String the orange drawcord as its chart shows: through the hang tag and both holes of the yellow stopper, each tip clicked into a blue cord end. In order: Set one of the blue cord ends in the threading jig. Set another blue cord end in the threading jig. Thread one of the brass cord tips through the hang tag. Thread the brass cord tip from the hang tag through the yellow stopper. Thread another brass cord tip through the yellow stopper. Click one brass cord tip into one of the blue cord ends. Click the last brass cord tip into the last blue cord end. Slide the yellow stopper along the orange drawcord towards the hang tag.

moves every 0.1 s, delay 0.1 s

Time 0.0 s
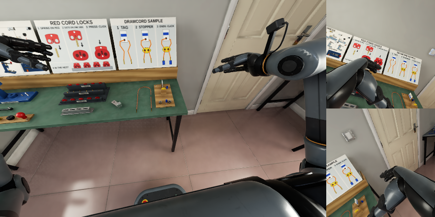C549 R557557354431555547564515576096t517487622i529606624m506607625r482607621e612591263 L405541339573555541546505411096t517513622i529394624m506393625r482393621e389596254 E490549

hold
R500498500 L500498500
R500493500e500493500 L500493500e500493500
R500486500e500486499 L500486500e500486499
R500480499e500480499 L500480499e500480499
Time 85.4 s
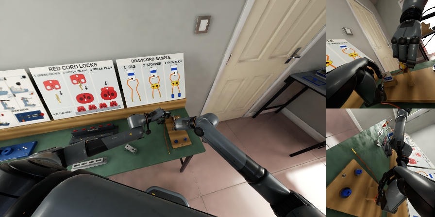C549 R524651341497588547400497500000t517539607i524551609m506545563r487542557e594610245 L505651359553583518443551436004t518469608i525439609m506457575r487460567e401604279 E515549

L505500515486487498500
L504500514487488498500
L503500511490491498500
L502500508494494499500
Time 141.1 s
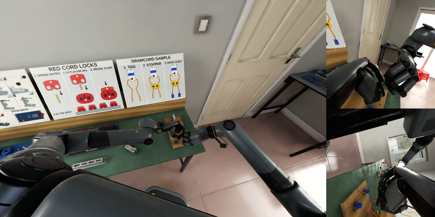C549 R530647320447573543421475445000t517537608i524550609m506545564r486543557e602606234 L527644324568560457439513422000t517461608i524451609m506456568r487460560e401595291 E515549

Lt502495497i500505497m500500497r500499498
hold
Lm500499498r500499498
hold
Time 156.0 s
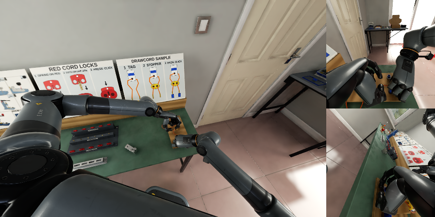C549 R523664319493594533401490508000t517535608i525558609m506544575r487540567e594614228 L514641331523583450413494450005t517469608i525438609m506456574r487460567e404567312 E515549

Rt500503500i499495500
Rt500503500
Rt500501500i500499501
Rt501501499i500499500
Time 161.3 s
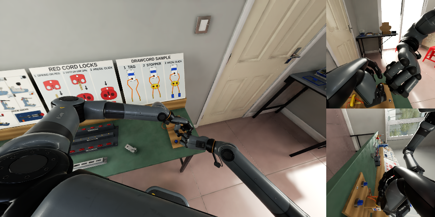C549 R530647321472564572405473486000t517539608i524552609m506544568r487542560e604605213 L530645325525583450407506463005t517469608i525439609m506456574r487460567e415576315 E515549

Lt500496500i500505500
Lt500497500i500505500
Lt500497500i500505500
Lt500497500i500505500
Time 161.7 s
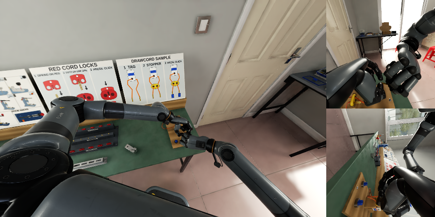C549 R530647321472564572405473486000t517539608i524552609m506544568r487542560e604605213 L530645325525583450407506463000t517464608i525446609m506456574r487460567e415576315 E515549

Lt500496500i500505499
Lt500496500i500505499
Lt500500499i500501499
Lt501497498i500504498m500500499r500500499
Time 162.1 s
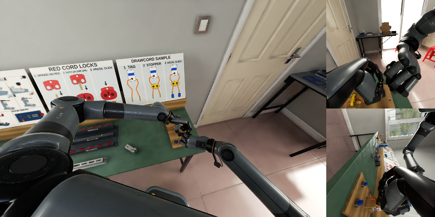C549 R530647321472564572405473486000t517539608i524552609m506544568r487542560e604605213 L530645325525583450407506463000t517462609i524449610m506456574r487460567e415576315 E515549

Lt501494497i500506496m500500497r500500497
Lt501495498i500505497
Lt501494497m500500497r500500497
Lm500500497r500500497
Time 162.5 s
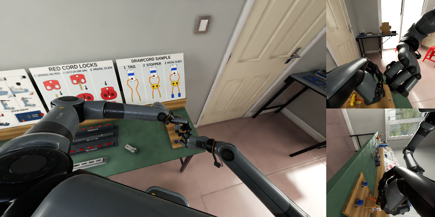C549 R530647321472564572405473486000t517539608i524552609m506544568r487542560e604605213 L530645325525583450407506463000t517462608i524451609m506456572r487460564e415576315 E515549

Lt501497498i500503498m500500497r500500497
Lm500500497
Lr500499498
Lr500499499
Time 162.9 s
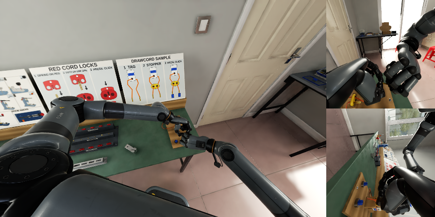C549 R530647321472564572405473486000t517539608i524552609m506544568r487542560e604605213 L530645325525583450407506463000t517462608i524451609m506456568r487459560e415576315 E515549

hold
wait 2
Rt500501499i500499499
Rt499500500i500499500
Rt500499500i500501500
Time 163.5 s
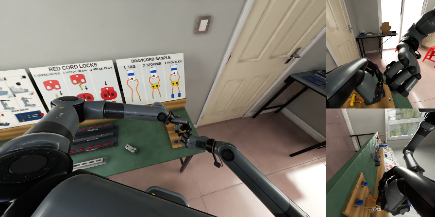C549 R530647321472564572405473486000t517538608i524552609m506544568r487542560e604605213 L530645325525583450407506463000t517462608i524451609m506456567r487459560e415576315 E515549

Rt500498500i500502500
Rt501495500i501506500m500500502r500499502
Rt501493500i501508500m500500504r500499503
Rm500500505r500499504
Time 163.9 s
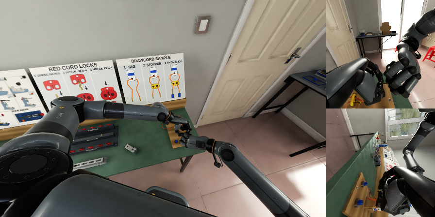C549 R530647321472564572405473486000t517535608i525556609m506544569r487541562e604605213 L530645325525583450407506463000t517462608i524451609m506456567r487459560e415576315 E515549

Rm500500504r500500504
Rm500500503r500500503
Ri500501500
hold
hold
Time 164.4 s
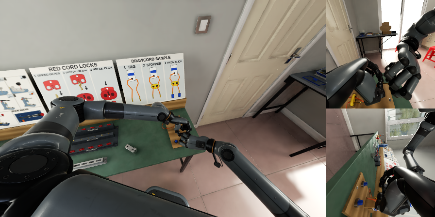C549 R530647321472564572405473486006t518531608i525562609m506544574r487541566e604605213 L530645325525583450407506463000t517462608i524451609m506456567r487459560e415576315 E515549

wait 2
R501499499
R502497497
R504494495
R506491492
R512490492499501499500 L499500501501501501500
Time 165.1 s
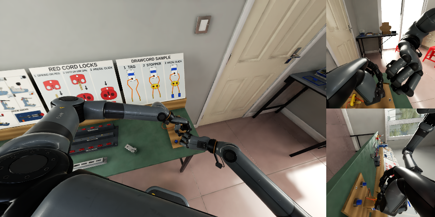C549 R532645319472564572405473487006t518531608i525562609m506544574r487541566e605603211 L530645325525583450407506463000t517462608i524451609m506456567r487459560e415576315 E515549

R522491495497504497500 L499500503504501503500e503491505
R532496501495508494500 L499500507507502505500
R539502509493511492500 L498499509511503507500
R539508520491513492500 L498501509514503508500
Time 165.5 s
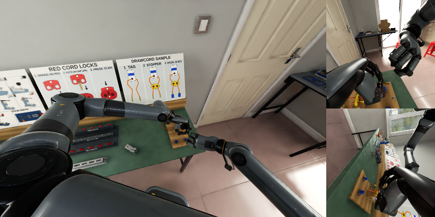C549 R545643319484571569402480498006t518531608i525562609m506544574r487541566e609598208 L529645328518589458406503466000t517462608i524451609m506456567r487459560e416573317 E515549

R533514531491514491500 L499502508515503508500
R527519539491514491500 L501504505516504508500
R524521543491514491500e483523534 L503504501517504507500
R520520538492512492500 L506506496516503506500
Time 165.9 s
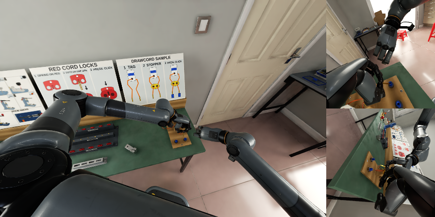C549 R559651334507580559402494520006t518531608i525562609m506544574r487541566e606604219 L529647331505598480404499472000t517462608i524451609m506456567r487459560e418573318 E515549

R514514528495509494500 L507507494516502504500
R508508516497505496500 L508507493516503501500
R503504506 L508507492514503499500t501496498
R500501501500501499500 L507506493511503498500
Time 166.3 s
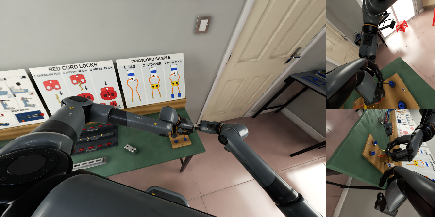C549 R564655342517583554404501529006t518531608i525562609m506544574r487541566e603607227 L532650329502600502403503475000t517462608i524451609m506456567r487459560e420581316 E515549

L505504496508502498500
L503503498505501499500
R500500500 L501501499
hold
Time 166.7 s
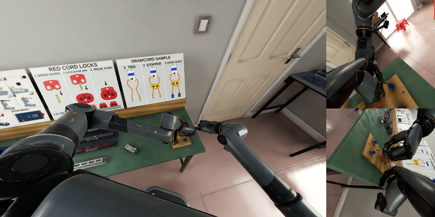C549 R564655342518583554404502529006t518531608i525562609m506544574r487541566e602607227 L534652328504599510403506477000t517462608i524451609m506456567r487459560e420584314 E515549

hold
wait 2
L499501504
L499503507
L499503505
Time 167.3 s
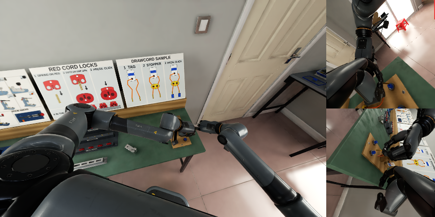C549 R564655342518582554404502529006t518531608i525562609m506544574r487541566e602607227 L533652328504599510403506477000t517462608i524451609m506456567r487459560e420584314 E515549

L500503501
hold
L500502500
L500502500
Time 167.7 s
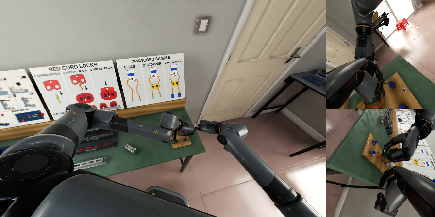C549 R564655342518582554404502529006t518531608i525562609m506544574r487541566e602607227 L533653330504599510403506477000t517462608i524451609m506456567r487459560e421585314 E515549

L500502500
L500502499
hold
L501501497
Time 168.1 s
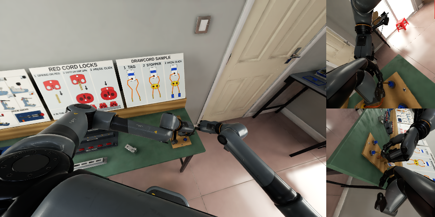C549 R564655342518582554404502529006t518531608i525562609m506544574r487541566e602607227 L533654330504599510403506477000t517462608i524451608m506456567r487459560e421585314 E515549

L501501496
L501501496
L501501496t501495498
L502501496i500504498m500499498r500499499
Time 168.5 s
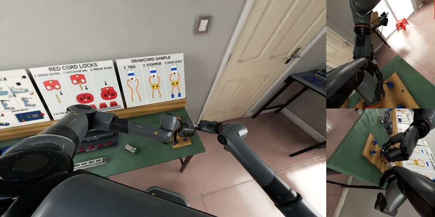C549 R564655342518582554404502529006t518531608i525562609m506544574r487541566e602607227 L534654329504599510403506477000t517462607i524451608m506456567r487459560e421586314 E515549

L501502496t501494498r500499498
Li500505497m500500497r500499498
Lt501493497m500500498
Lr500500499
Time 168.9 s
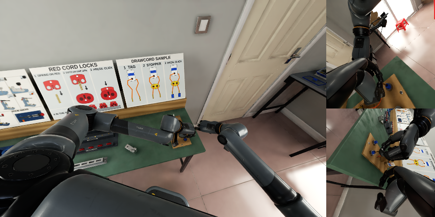C549 R564655342518582554404502529006t518531608i525562609m506544574r487541566e602607227 L534654327504599510403506478000t517462607i524451608m506456565r486457558e421586313 E515549

Lr500500499
hold
hold
Lt502491496i500508495
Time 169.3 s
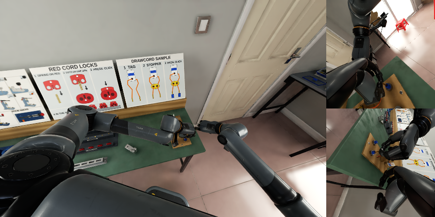C549 R564655342518582554404502529006t518531608i525562609m506544574r487541566e602607227 L534654327504599510403506478000t517461607i524451608m506455564r486457557e421586313 E515549

L499502500t502489494i499510493
L499504500
L498506501t502489494
L498508500
L498510500
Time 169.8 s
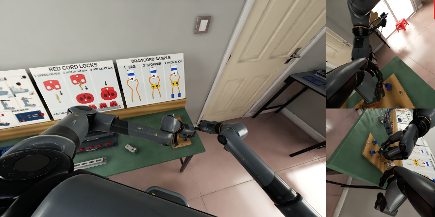C549 R564655342518582554404502529006t518531608i525562609m506544574r487541566e602607227 L534655327504599510403507478000t517461607i524451608m506455564r486457557e421587313 E515549

L498510500
L498510501
hold
L498506501500500501500
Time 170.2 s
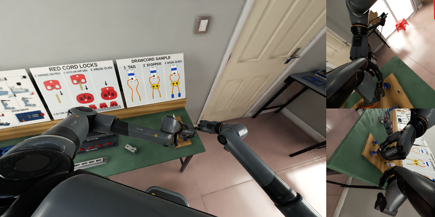C549 R564655342518582554404502529006t518531608i525562609m506544574r487541566e602607227 L534656327505599510403507478000t517461607i524451608m506455564r486457557e421588313 E515549

L497503501
L496501501e499496502
L496501501
L497501501
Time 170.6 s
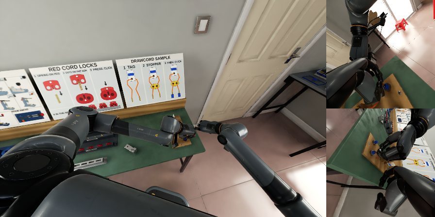C549 R564655342518582554404501529006t518531608i525562609m506544574r487541566e602607227 L534656327504599510403506478000t517460607i524451608m506455564r486457557e421587313 E515549

hold
hold
hold
hold
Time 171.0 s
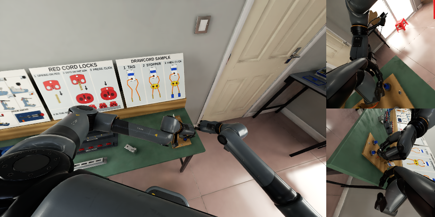C549 R564655342518582554404501529006t518531608i525562609m506544574r487541566e602607227 L534656327504599510403506478000t517460607i524450608m506455564r486457557e421587313 E515549

L497501501
L497500501
L497498501
L497498501t502489494
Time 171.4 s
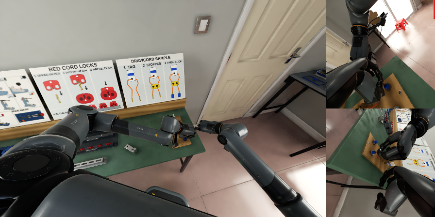C549 R564655342518582554404501529006t518531608i525562609m506544574r487541566e602607227 L534655327504599510403506478000t517460607i524450608m506455564r486457557e421586313 E515549

L498498500i499511493
L500497500t502491495i499509494m500500499
Lt501494497i499506496
Lt501495498i499505497
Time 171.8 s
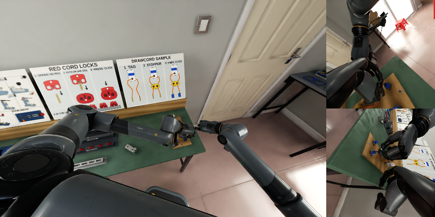C549 R564655342518582554404502529006t518531608i525562609m506544574r487541566e602607227 L534654327504599510403506478000t517461607i524451608m506455563r486457557e421586314 E515549

hold
hold
hold
hold
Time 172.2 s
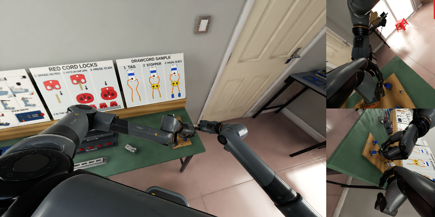C549 R564655342518582554404502529006t518531608i525562609m506544574r487541566e602607227 L534654327504599510403506478000t517461608i524451609m506455563r486457557e421586314 E515549

Li500504497m500500501
Lt501500499i500498499m500501505r500501503
Lt501506500i501491500m500500506r500502508
Lt500508500i501489500m500502508r500500507
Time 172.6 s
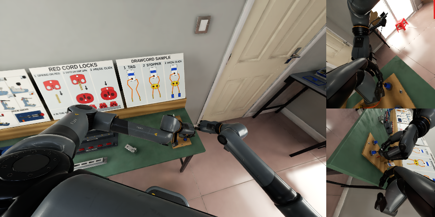C549 R564655342518582554404502529006t518531608i525562609m506544574r487541566e602607227 L534654327504599510403506478000t517461607i524449608m506456566r487458559e421586314 E515549

Li501491501m500500507r500500506
Lm500500505r500501503
Lt500501500
Lr500501501
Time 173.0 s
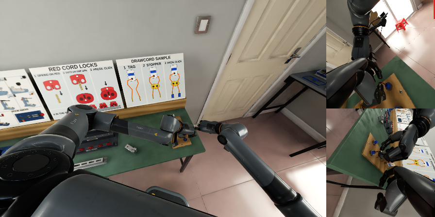C549 R564655342518582554404502529006t518531608i525562609m506544574r487541566e602607227 L534654327504599510403506478004t517468608i525439609m506457574r487459566e421586314 E515549

L500501500
hold
L500502500
hold
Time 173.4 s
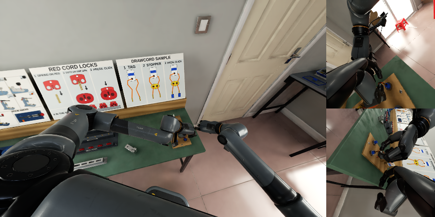C549 R564655342518582554404502529006t518531608i525562609m506544574r487541566e602607227 L534655327504599510403506478004t517469608i525439609m506456574r487460567e421586314 E515549

L499499499
L499495499
L500491500
L501487500
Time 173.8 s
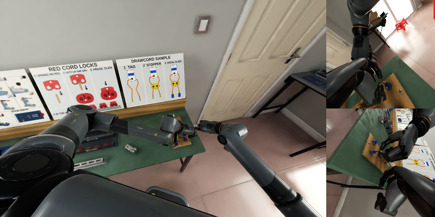C549 R564655342518582554404502529006t518531608i525562609m506544574r487541566e602607227 L534654327504599510403506478004t517469608i525439609m506456574r487460567e421585314 E515549

L500486500
L500489500
L500494500
L500497500
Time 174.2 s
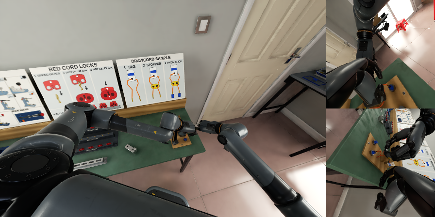C549 R564655342518582554404502529006t518531608i525562609m506544574r487541566e602607227 L534649327504599510403506478004t517469608i525439609m506456574r487460567e420583315 E515549

hold
hold
hold
hold
L496500504500499497500
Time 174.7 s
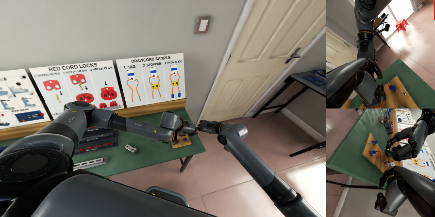C549 R564655342518582554404502529006t518531608i525562609m506544574r487541566e602607227 L534648327504599510403506478004t517469608i525439609m506456574r487460567e420583315 E515549

R499500500 L490501509500497494500
R493497500499500498500 L480502515501495490500
R484494499498501495500 L472502522502493486500
R470489498495501491500 L467502525502492484500
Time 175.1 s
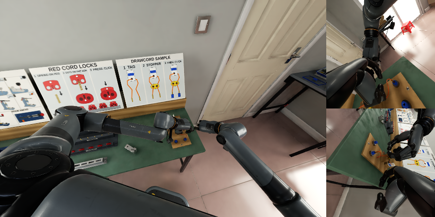C549 R562655342520583553404504529006t518531608i525562609m506544574r487541566e602608227 L528649332514598511405517473004t517469608i525439609m506456574r487460567e413584311 E515549

R459485498493502488500 L465503526502492483500
R452484498493503486500 L466504527502492482500
R449484497493503485500 L466505527502492482500
R447489497492502485500e465508542 L467504526502492483500
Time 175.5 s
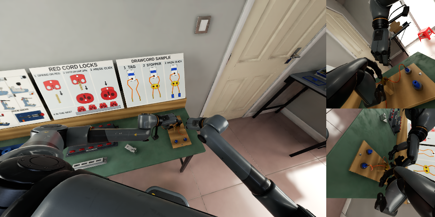C549 R545649341536582544408524531006t518531608i525562609m506544574r487541566e595612237 L515649344537591517417540462004t517469608i525439609m506456574r487460567e400591295 E515549

R447494497492502485500 L469504524502492484500
R448498496492503485500 L476503518501494488500
R452501497493502487500 L485502511501496492500
R464501498495501491500 L494501506
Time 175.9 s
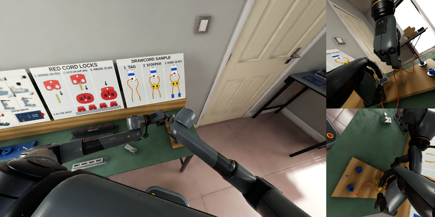C549 R521646339557575532418549530006t518531608i525562609m506544574r487541566e575614259 L504650354553581523431557455004t517469608i525439609m506456574r487460567e397600279 E515549

R478501498497501494500e482494519
R490500498e494495511
hold
R500500500
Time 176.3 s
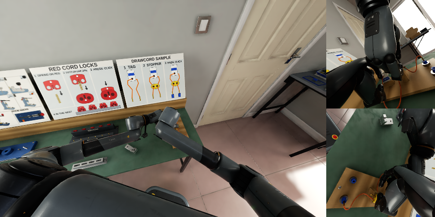C549 R515646339562573530422555529006t518531608i525562609m506544574r487541566e570612264 L503650354554581524432558455004t517469608i525439609m506456574r487460567e397601278 E515549

hold
R500500500499500500500
hold
R500500500
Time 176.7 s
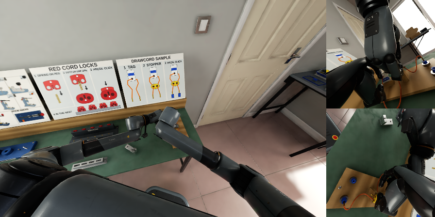C549 R515646339562573529421555529006t518531608i525562609m506544574r487541566e570612264 L503650354554581524432558455004t517469608i525439609m506456574r487460567e397601278 E515549

hold
Rt500501499
R502503501t500503499i500498499
R505506501501499500500t500502500i500499500
R508510502t500502499i500498499
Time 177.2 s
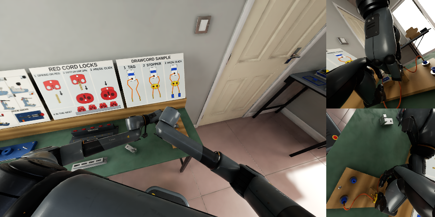C549 R516647339561573530421555529003t518533607i525560608m506544574r487541566e571612264 L503650354554581524432558455004t517469608i525439609m506456574r487460567e397601278 E515549

R510512503501499500500t500504499i500497499m500500497r500500497 L500500500
R510512503t500499500i500500501m500500501r500500501
R508510503500499500500i500501501m500500501r500500501
R506508503
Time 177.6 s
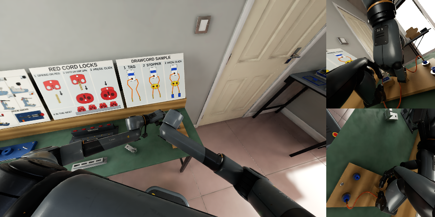C549 R520652340561573531421555528002t518533607i525560609m506544574r487541566e573612262 L503650354554581524432558455004t517469608i525439609m506456574r487460567e397601278 E515549

R505506502
R504503501
R502502501
hold
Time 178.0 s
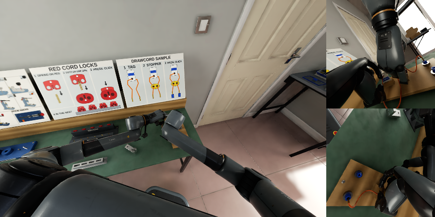C549 R521654341561573531421555528004t518532607i525560609m506544575r487541567e574612262 L503650354554581524432558455004t517469608i525439609m506456574r487460567e397601278 E515549

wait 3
Rt500503500i500497500
Rt500505500i500495500
Rt500505500
Rt500504500i500495500
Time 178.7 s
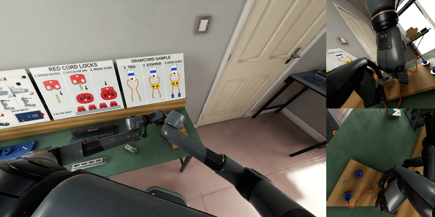C549 R521654341561573531421555528000t518535607i525557609m506544575r487541567e574612262 L503650354554581524432558455004t517469608i525439609m506456574r487460567e397601278 E515549

Rt500503500i500495500
Rt500503500i500495500
Rt500503500
Rt500500499i500499499
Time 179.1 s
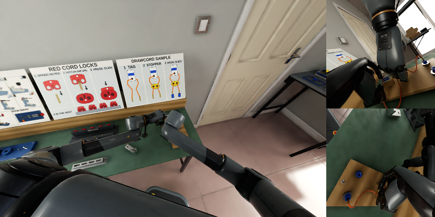C549 R521654341561573531421555528000t517538608i524552609m506544575r487541567e574612262 L503650354554581524432558455004t517469608i525439609m506456574r487460567e397601278 E515549

Rt501502498i500497497m500500498r500500498
Rt501504497i500496496m500500497r500500497
Rt501506498i500494497m500500497
Rt501506498m500500497r500500497
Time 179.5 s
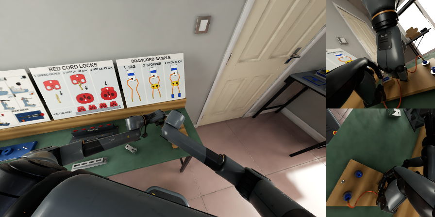C549 R521654341561573531421555528000t517538607i524551609m506544572r487541564e574612262 L503650354554581524432558455004t517469608i525439609m506456574r487460567e397601278 E515549

Rm500500497r500500497
Rm500500497r500500497
Rm500500497r500500497
hold
